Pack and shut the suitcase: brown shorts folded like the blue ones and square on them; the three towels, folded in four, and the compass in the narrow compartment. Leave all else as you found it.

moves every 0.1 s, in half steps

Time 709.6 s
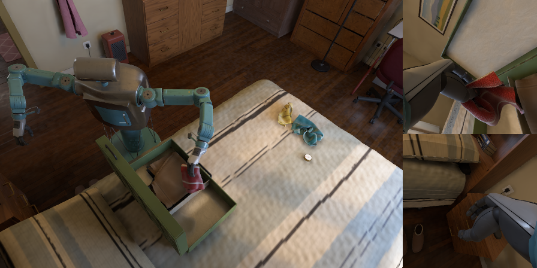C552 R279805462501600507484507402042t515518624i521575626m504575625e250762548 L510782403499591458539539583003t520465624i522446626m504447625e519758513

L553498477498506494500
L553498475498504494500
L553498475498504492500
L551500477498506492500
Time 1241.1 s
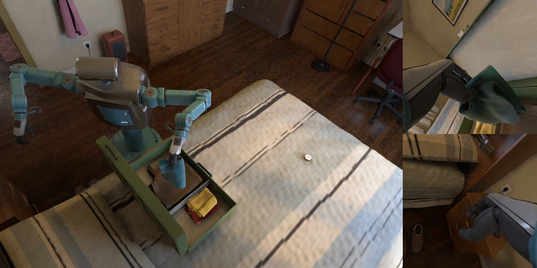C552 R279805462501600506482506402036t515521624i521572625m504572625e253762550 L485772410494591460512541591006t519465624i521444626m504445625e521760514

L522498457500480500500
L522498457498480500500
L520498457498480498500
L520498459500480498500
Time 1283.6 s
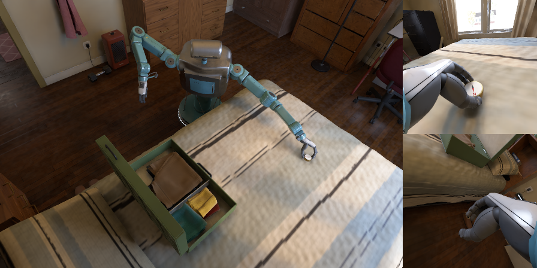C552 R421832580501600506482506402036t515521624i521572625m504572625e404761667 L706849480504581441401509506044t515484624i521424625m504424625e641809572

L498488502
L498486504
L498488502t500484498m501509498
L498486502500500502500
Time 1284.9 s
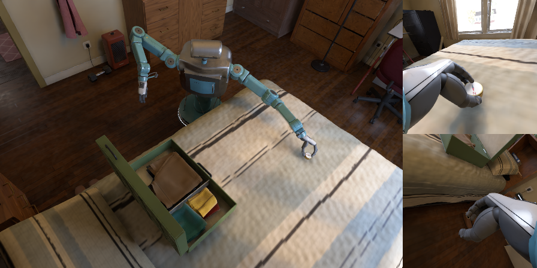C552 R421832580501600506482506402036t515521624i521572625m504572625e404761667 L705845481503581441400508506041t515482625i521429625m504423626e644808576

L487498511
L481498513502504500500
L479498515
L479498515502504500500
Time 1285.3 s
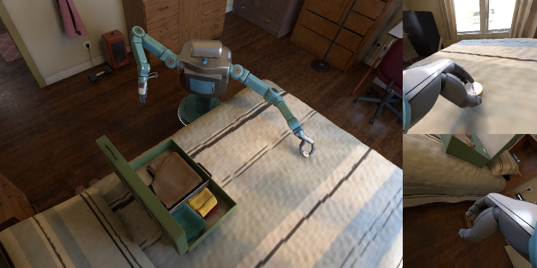C552 R421832580501600506482506402036t515521624i521572625m504572625e404761667 L701844484502581442401508508041t515482625i521429625m504423626e649809582

L479498515
L479498515500504500500
L481500517
L481500517502504500500
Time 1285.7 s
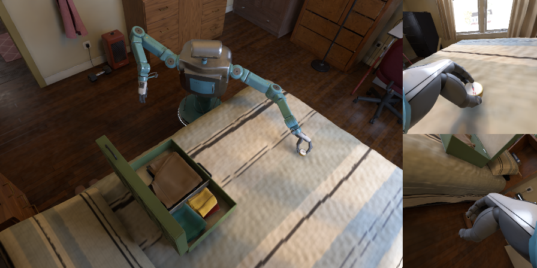C552 R421832580501600506482506402036t515521624i521572625m504572625e404761667 L696844488501581442401509510041t515482625i521429625m504423626e653807589

L481498515
L479498515502504500500
L479498515
L481498515502504500500
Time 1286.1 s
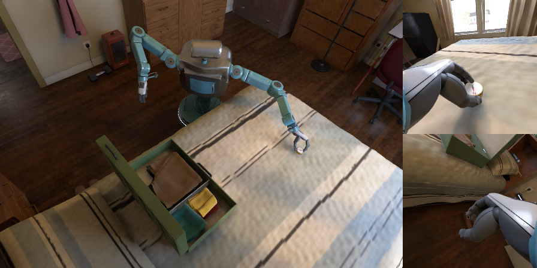C552 R421832580501600506482506402036t515521624i521572625m504572625e404761667 L693844490500582443401509512041t515482625i521429625m504423626e655804593

L481500515
L479498515502504500500
L479498517
L481498515
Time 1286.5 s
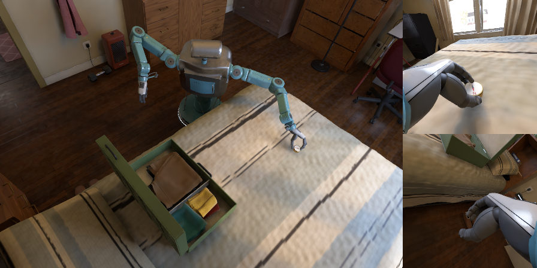C552 R421832580501600506482506402036t515521624i521572625m504572625e404761667 L688844494499583444402509515041t515482625i521429625m504423626e657800597

L485500513500502500500
L488500509500504500500
hold
L498498502
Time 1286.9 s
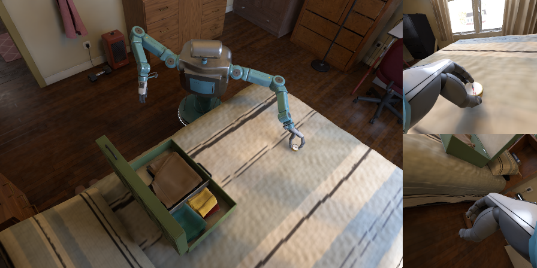C552 R421832580501600506482506402036t515521624i521572625m504572625e404761667 L686844496498583444402509516041t515482625i521429625m504423626e658797600

hold
hold
L492490500
L482480499500504500500
L470470501500506498500
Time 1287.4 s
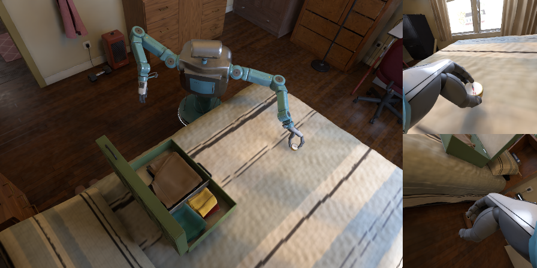C552 R421832580501600506482506402036t515521624i521572625m504572625e404761667 L683841496497583444402509518041t515482625i521429625m504423626e658796600

L464464502500506496500t500484497m501510497
L462460502500506496500
L460460500500508498500
L460460500500508498500
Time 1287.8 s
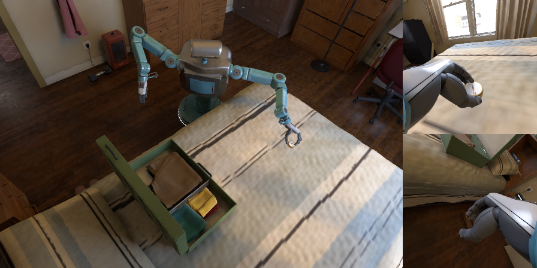C552 R421832580501600506482506402036t515521624i521572625m504572625e404761667 L675833496497583444403512523041t515482625i521429625m504424626e659793602

L462460502498508498500
L462460502498508498500
L460460500500508498500
L460460498500508498500
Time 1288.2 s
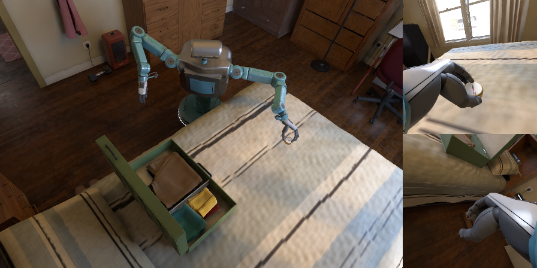C552 R421832580501600506482506402036t515521624i521572625m504572625e404761667 L667825496495582443405514527041t515482625i521429625m504424626e659791603

L458462498500510498500
L460462498500510496500
L460462498502510496500
L460460498500508498500
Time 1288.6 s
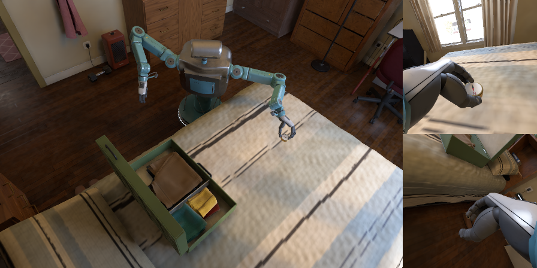C552 R421832580501600506482506402036t515521624i521572625m504572625e404761667 L659817496494583444407516534041t515482625i521429625m504424626e659792601

L460462498500508498500
L466468498500508498500
L476476499500506498500
L486488499
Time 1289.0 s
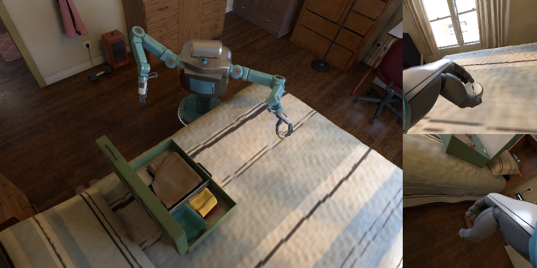C552 R421832580501600506482506402036t515521624i521572625m504572625e404761667 L651810496492583445409517539041t515482625i521429625m504424626e658795599

hold
hold
hold
B502498500
B508492500
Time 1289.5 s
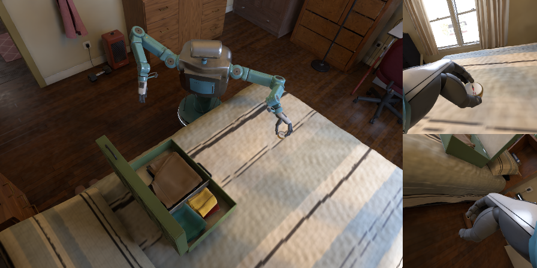C552 R421832580501600506482506402036t515521624i521572625m504572625e403761667 L651810496492583445409517539041t515482625i521429625m504424626e658795598

B518483500
R498502500 B527475500
B534468501
B540463501
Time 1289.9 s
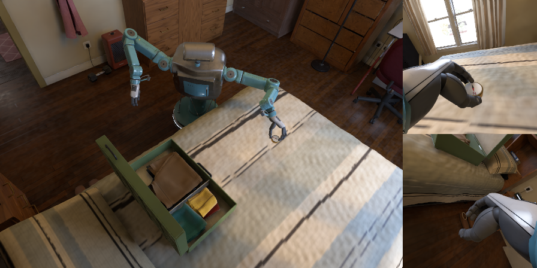C552 R407831569501600506482506402036t515521624i521572625m504572625e392760659 L637810485492583445409517539041t515482625i521429625m504424626e646795590

B544459501
B546457501
B545457501
B543459500
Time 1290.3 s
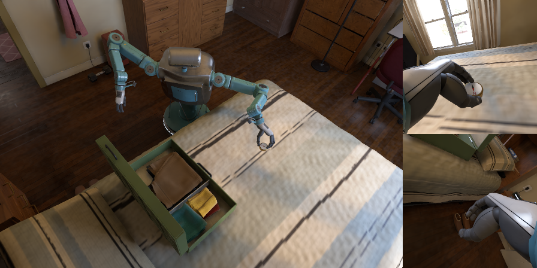C552 R385832553501600506482507402036t515521624i521572625m504572625e370760642 L615810469492583445409517539041t515482625i521429625m504424626e624795574

B539464500
B533469501
B526476501
B517484500
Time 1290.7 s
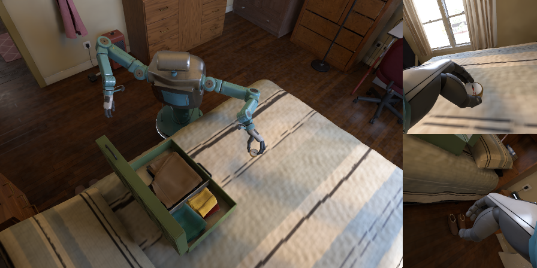C552 R370832541501600507482507402036t515521624i521572625m504572625e353760630 L600810458492583445409517538041t515482625i521429625m504424626e608795562

B508492500
B504496500
B507495500
B514489500
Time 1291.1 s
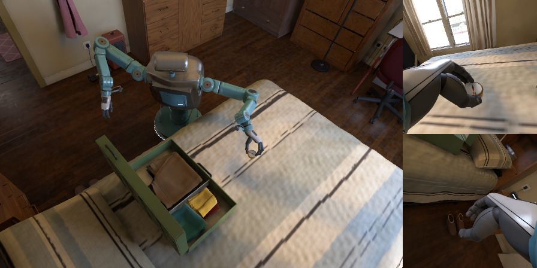C552 R367831539501600506482506402036t515521624i521572625m504572625e350760627 L598810456492583444409517538041t515482625i521429625m504424626e604795559

B522483499
B528478499
B534473499
B539469500
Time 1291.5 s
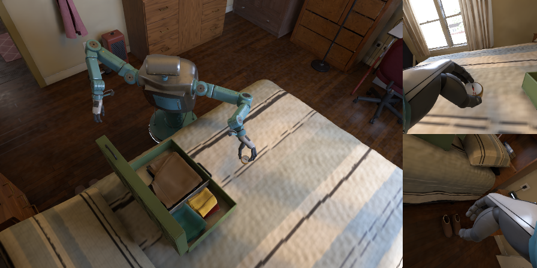C552 R355832528501600506482506402036t515521624i521572625m504572625e339760617 L585810445492583445409517539041t515482625i521429625m504424626e593795549

B544465499
B547462499
B550460499
B552459499
